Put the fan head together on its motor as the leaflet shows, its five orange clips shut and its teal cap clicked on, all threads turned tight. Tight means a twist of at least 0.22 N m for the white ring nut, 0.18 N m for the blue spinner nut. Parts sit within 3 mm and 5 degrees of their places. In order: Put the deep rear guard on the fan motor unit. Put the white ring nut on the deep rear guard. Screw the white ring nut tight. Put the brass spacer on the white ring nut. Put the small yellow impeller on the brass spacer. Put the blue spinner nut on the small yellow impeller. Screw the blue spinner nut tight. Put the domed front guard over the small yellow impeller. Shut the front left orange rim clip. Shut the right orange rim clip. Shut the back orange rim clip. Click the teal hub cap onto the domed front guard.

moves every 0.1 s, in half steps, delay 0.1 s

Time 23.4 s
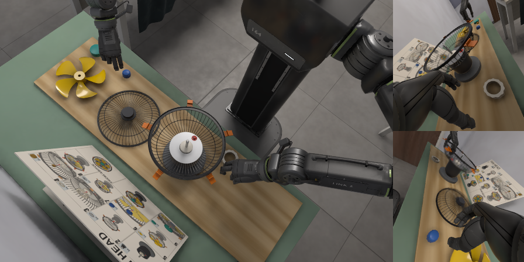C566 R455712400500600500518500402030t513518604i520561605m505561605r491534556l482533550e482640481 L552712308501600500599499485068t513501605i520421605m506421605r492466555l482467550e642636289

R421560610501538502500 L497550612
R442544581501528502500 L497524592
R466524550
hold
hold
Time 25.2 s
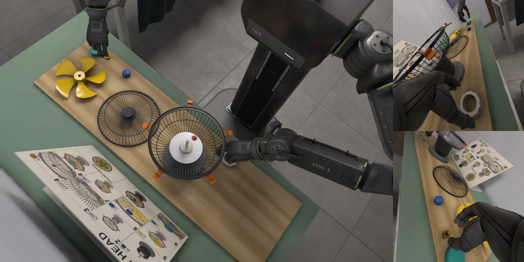C566 R443721417500600500498500400030t513518604i520561605m505561605r491534556l482533550e485638485 L552722325500600500599500485068t513501605i520421605m506421605r492466555l482467550e636648288

L500538500
L500532500
L500526500
L501518502
L503510501
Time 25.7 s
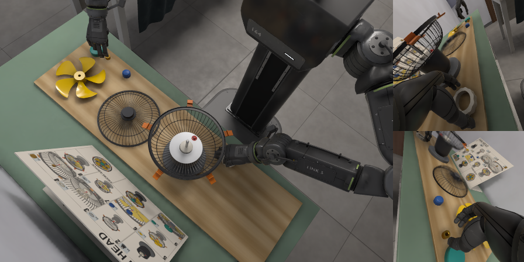C566 R443721417500600500498500400030t513518604i520561605m505561605r491534556l482533550e485638485 L551729325500600500599500485068t513501605i520421605m506421605r492466555l482467550e634652289

hold
Lt500499500i500503500m500503500
Lt500497500i500505500m500505500
Li500505500
Lt500497500i500505500m500505500
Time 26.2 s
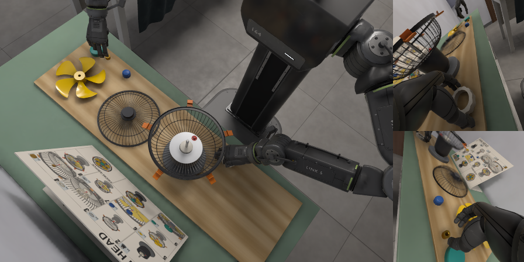C566 R443721417500600500498500400030t513518604i520561605m505561605r491534556l482533550e485638485 L551730325500600500599500485063t513500605i520424605m505424605r492466555l482467550e634653289

Lt500497500i500505500m500505500
Li500505500m500505500
Lt500497500i500505500m500505500
Li500505500m500505500
Lt500500499i500505500m500505500
Lt500498500i500501500m500501500
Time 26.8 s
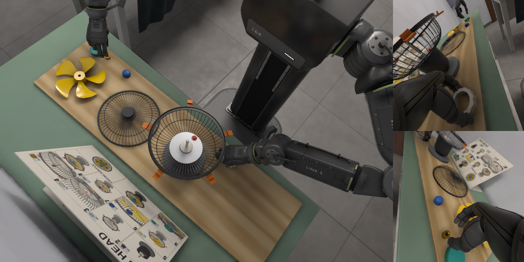C566 R443721417500600500498500400030t513518604i520561605m505561605r491534556l482533550e485638485 L551730325500600500599500485052t513496605i520431605m505431605r492466555l482467550e634653289

Lt500489500i500503500m500503499r500500499l500500499
Lt500481499i499505499m500505498r500500497l501500498
Lt501481499i499508499m500508498
Lt501481499i499510499m500510498l501500498
Lt501481498i499511499m500511498r500500498l500500498
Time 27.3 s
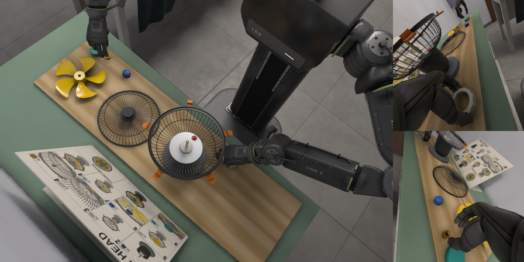C566 R443721417500600500498500400030t513518604i520561605m505561605r491534556l482533550e485638485 L551730325500600500599500485050t513494605i520432605m505432605r492466553l483467548e634653289

Lr500500498
Lr500500498l500500498
hold
Lr500500498l500499498
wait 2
L502474499r500499498l500499499
L503448491500498500500e508460494
L508432458500490500500
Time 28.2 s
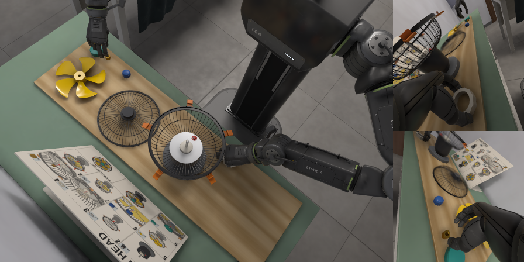C566 R443721417500600500498500400030t513518604i520561605m505561605r491534556l482533550e485638485 L551729325500600500599500485049t513495605i520433605m506433605r492466548l482466544e635651289

L513428423500478500500
L517424401500468500500r499499499l500499499
L516412399500462500500
L513394423500460500500
L507376454500460500500
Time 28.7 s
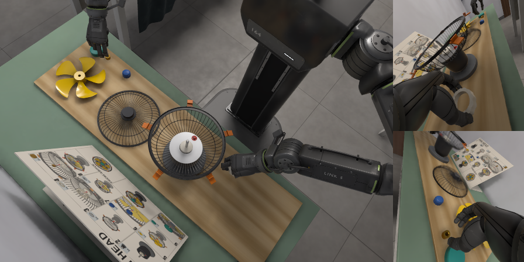C566 R443721417500600500498500400030t513518604i520561605m505561605r491534556l482533550e485638485 L553714310500600500600500502049t513495605i520433605m506433605r491465547l482465543e645641290

L498366482500460500500e517448508
L484366501499460498500
L454390522499458498500
L422420539499458498500
L396454550500460500500
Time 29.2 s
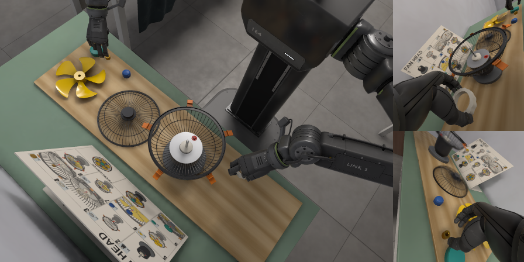C566 R443721417500600500498500400030t513518604i520561605m505561605r491534556l482533550e485638485 L551691307500600500597500526049t513495605i520433605m506433605r491464547l482465543e645633291

L379476557500462500500e321472483
L374490560498462501500e312478498
L372496564498464501500e307472519
R503498501 L376502563499464503500e316456539
L385512559499468503500e330444556
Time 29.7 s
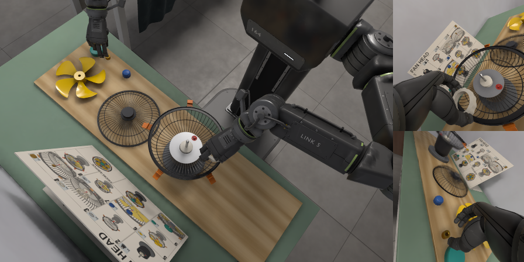C566 R443721417500600501498501400030t513518604i520561605m505561605r491534556l482533550e485638485 L529686316501600500586499550049t513495605i520433605m506433605r491464547l482465543e612627288

L419534541499476503500e372454554
L453554523e415482539
L483570507e454516517
L497574499498492501500
L504556499500462500500e451518521
